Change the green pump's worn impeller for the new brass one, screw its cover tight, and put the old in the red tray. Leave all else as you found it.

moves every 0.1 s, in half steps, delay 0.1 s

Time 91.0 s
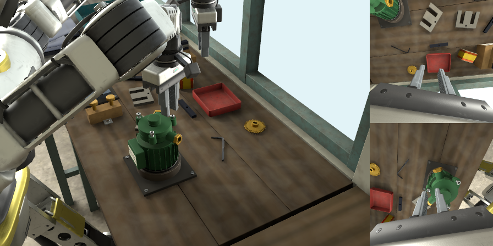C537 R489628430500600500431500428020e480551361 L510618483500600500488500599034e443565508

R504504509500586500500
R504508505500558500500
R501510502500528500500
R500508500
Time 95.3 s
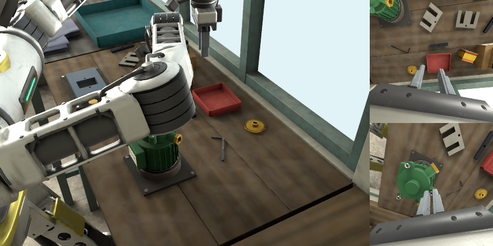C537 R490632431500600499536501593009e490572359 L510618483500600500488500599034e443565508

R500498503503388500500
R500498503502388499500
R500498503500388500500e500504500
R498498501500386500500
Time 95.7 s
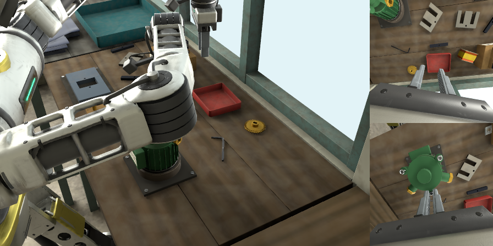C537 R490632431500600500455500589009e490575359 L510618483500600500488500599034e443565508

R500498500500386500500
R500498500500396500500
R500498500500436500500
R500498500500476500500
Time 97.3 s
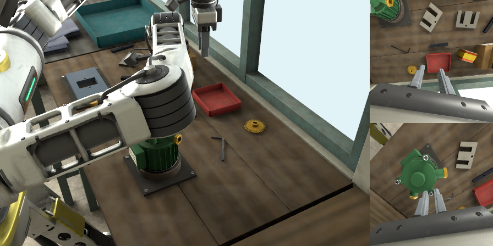C537 R490632431500600500508500600015e490572359 L510618483500600500488500599034e443565508

R500500500500620500500
R500500500500620500500
R500500500500618500500e494478502
R500500500500618500500
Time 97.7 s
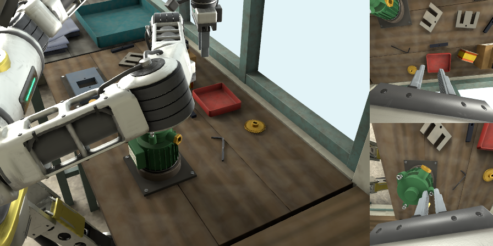C537 R490632431500600500582500557015e489570360 L510618483500600500488500599034e443565508

R500500500500620500500
R500500500500620500500
R500500500500618500500
R500500500500618500500
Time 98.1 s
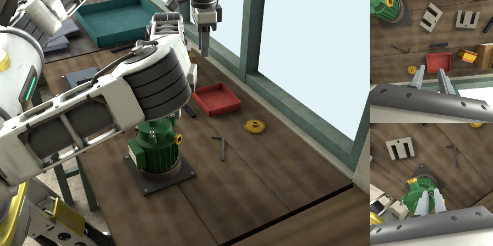C537 R490632431500600500596500472015e488565360 L510618483500600500488500599034e443564508

R500500500500618500500
R500500500499618498500e486472508
R500500500500620500500
R500500500500620500500
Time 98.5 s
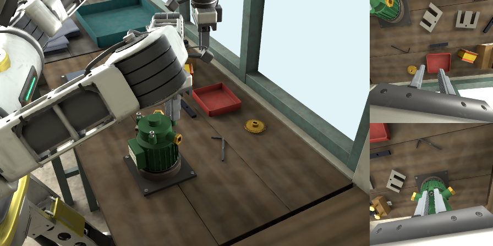C537 R490632431500600500539500408015e485561361 L510618483500600500488500599034e443564508

R500500500500602500485
R500500500500520500500
R499500498500432500500
R500500503500388500500
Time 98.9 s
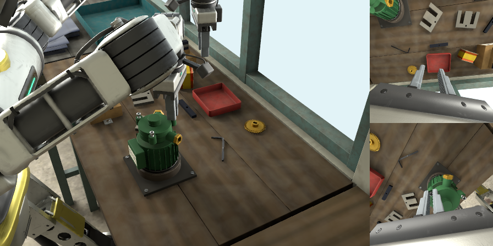C537 R490632431500600500481500402009e484557362 L510618483500600500488500599034e443564508

R500500503500380500500
R498500501500380500500
R498500501500380500500
R500500500500382500500
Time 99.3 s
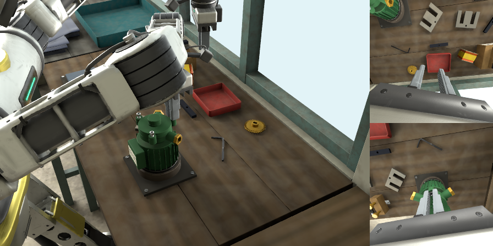C537 R490632431500600500562500422009e486562361 L510618483500600500488500599034e443564508

R500500500501382502500
R500500500501380502500
R500500500500380500500e504514499
R500500500500382500500
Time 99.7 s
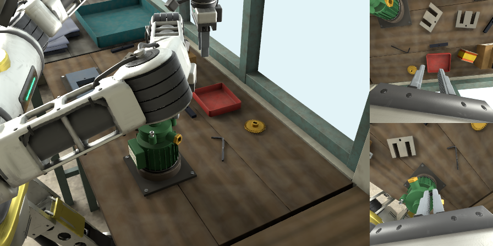C537 R490632431500600500600500499009e488567360 L510618483500600500488500599034e443564509

R501500502500382500500
R501500502500382500500
R501500502500382500500
R503500500500380500500
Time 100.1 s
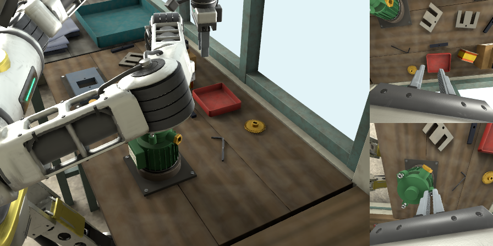C537 R489632431500600500564500577009e489571359 L510618483500600500488500599034e443565508

R503500500500380500500
R501500502500382500500
R502500503500382500500
R502500503501382502500
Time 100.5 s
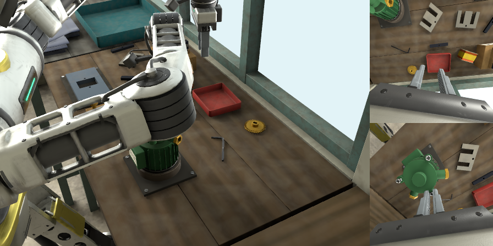C537 R489632431500600499481501598009e490574359 L510618483500600500488500599034e443565508

R502500503503380500500
R502500503502380499500
R502500503502390499500
R502500503502432499500
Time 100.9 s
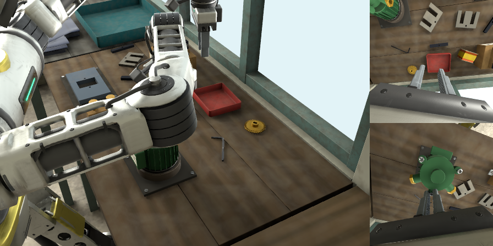C537 R489632431500600500412500547009e491577359 L510618483500600500488500599034e443565508

R502500503502474499500
hold
hold
R501500504500550500510e497486502
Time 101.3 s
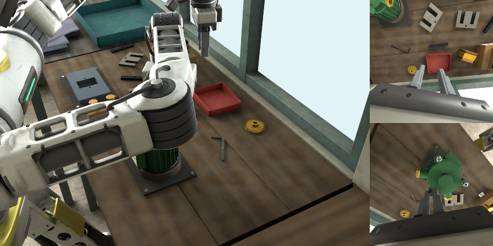C537 R490632431500600500401500517009e491578359 L510618483500600500488500599034e443565508

R501500504500600500506
R501500502500620500500
R500500497502620499500
R500500497500620500500
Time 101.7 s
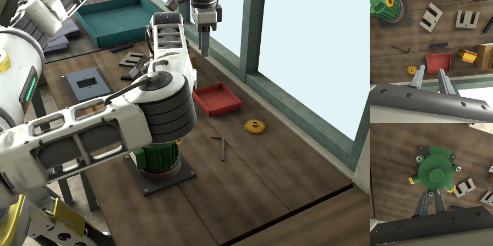C537 R490632431500600500427500568015e490575359 L510618483500600500488500599034e443565508

R500500500500618500500
R498500501500618500500
R498500501500620500500
R500500500500620500500
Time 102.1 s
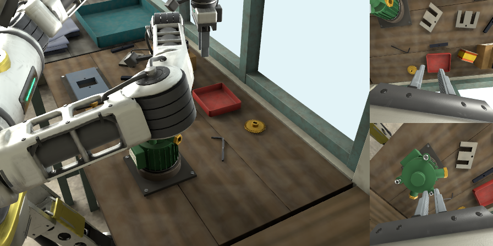C537 R490632431500600500507500600015e490573359 L510618483500600500488500599034e443565508

R500500500500618500500
R500500500500618500500e494478502
R500500500500620500500
R502498499500620500500
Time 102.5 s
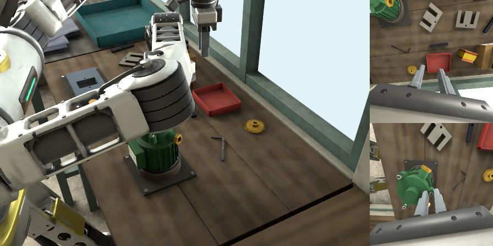C537 R490632431500600500582500557015e489569360 L510618483500600500488500599034e443565508

R500500500500618500500
R500500500500618500500
R500500500500620500500
R500500500500620500500
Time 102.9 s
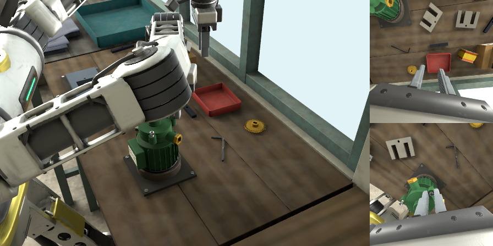C537 R490632431500600500596500472015e488566360 L510618483500600500488500599034e443565508

R499500498500618500500
R500500500500618500500
R500500500500618500500e486472508
R500500500500618500500
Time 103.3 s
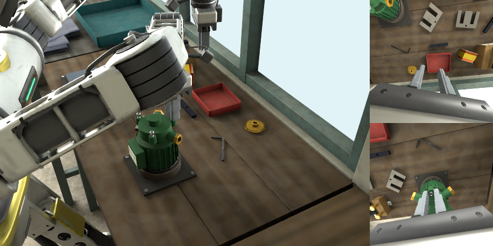C537 R490632431500600500539500408015e486562360 L510618483500600500488500599034e443565508

R500498500500604500485
R500500500500522500500
R500500500500432500500
R500500500500388500500
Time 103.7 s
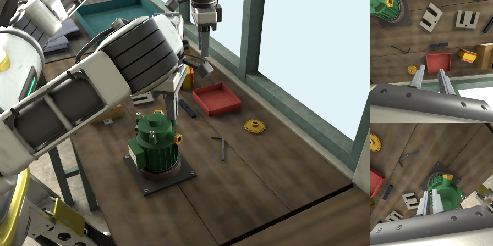C537 R490632431500600500481500402008e484557362 L510618483500600500488500599034e443565508

R500500500500380500500
R500500500500380500500
R500500500500382500500
R500500500500382500500
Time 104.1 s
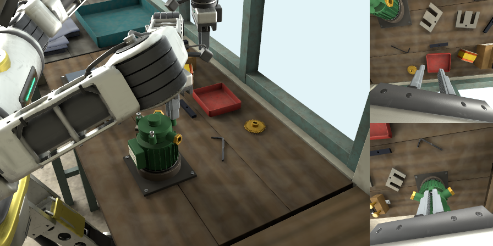C537 R490632431500600500562500422008e487563360 L510618483500600500488500599034e443565508

R500500500500380500500
R502500499500380500500
R502500499500382500500
R502500499500382500500e505514496
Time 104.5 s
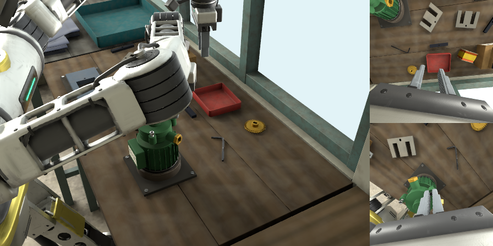C537 R490632431500600500600500499008e488568360 L510618483500600500488500599034e443565508

R502500499500382500500
R502500499500382500500
R502500499500380500500
R502500499500380500500
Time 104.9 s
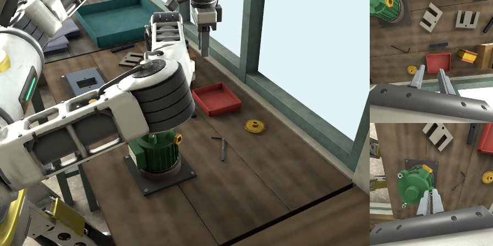C537 R489632431500600500564500577008e489571359 L510618483500600500488500599034e443565508

R502500499500382500500
R503500500500382500500
R503500500500380500500
R503500500502380499500
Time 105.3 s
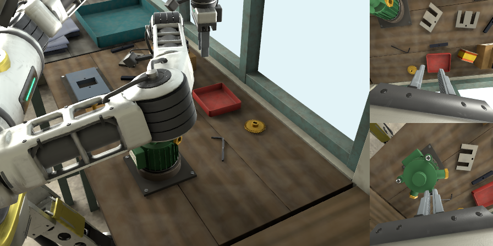C537 R489632431500600500481500598008e490574359 L510618483500600500488500599034e443565508

R503500500502382499500e501504502
R503500500500382500500
R503500500499390498500
R501500502502430499500
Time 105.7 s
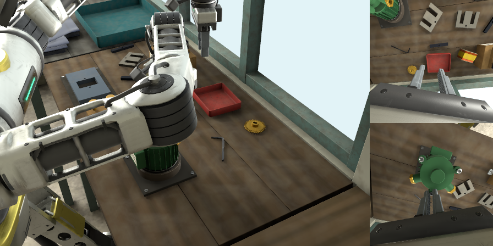C537 R489632431499600500412499547008e491576359 L510618483500600500488500599034e443564508

R501500502502474499500
hold
hold
R501500502500550500510
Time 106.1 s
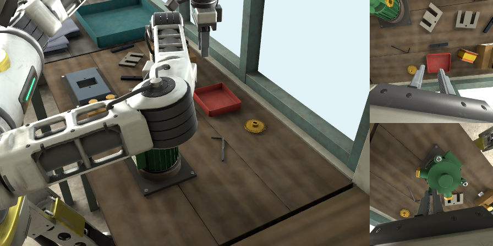C537 R490632431500600500401500517008e491577359 L510618483500600500488500599034e443565508

R501500502500600500507
R501502502499620498500
R498500501500620500500
R498500501500618500500
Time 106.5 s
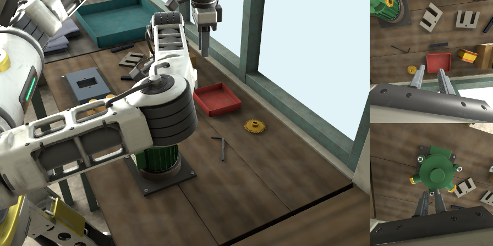C537 R490632431500600500427500569015e490576359 L510618483500600500488500599034e443565508

R500500500500618500500e496480498
R500500500500620500500
R500500500500620500500
R500500500500618500500
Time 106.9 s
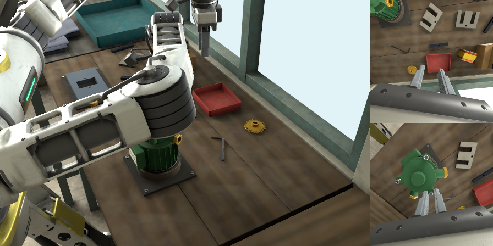C537 R490632431500600500507500600015e490572359 L510618483500600500488500599034e443565508

R500500500500618500500
R500500500500620500500
R500500500500620500500
R500500500500620500500
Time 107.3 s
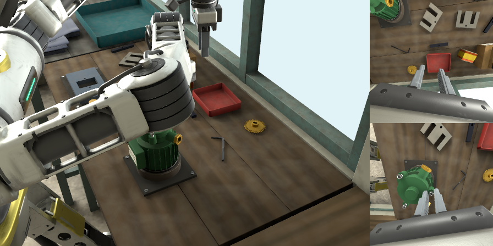C537 R490632431500600500582500557015e489570359 L510618483500600500488500599034e443565508

R499500498500618500500
R500500500500618500500
R500500500500620500500e491476504
R500500500500620500500
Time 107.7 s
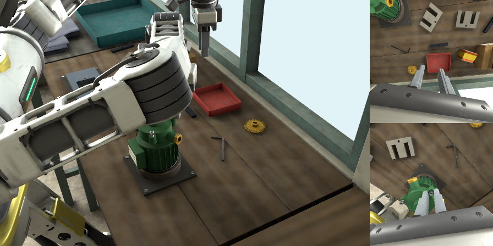C537 R490632431500600500596500472015e488567360 L510618483500600500488500599034e443565508

R500500500500618500500
R500500500500618500500
R500500500499618498500
R500500500500618500500
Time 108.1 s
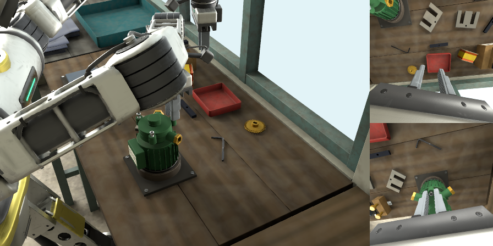C537 R490632431500600500539500408015e486561360 L510618483500600500488500599034e443565508

R500500500500604500485
R500500500500522500500
R500500500500432500500
R500500500500388500500
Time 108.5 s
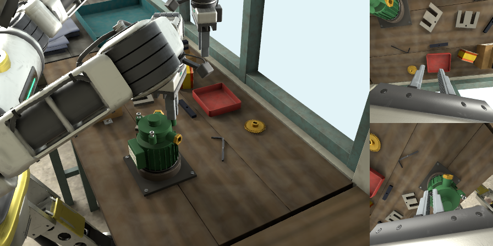C537 R490632431500600500481500402009e484558361 L510618483500600500488500599034e443565508

R500500500500380500500
R500500500500380500500
R500500500500382500500e508516497
R500500500500382500500
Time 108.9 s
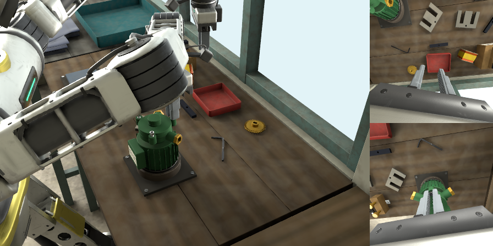C537 R490632431500600500562500422009e487564360 L510618483500600500488500599034e443565508

R500500500500380500500
R502500499500380500500
R502500499500382500500
R502500499500382500500
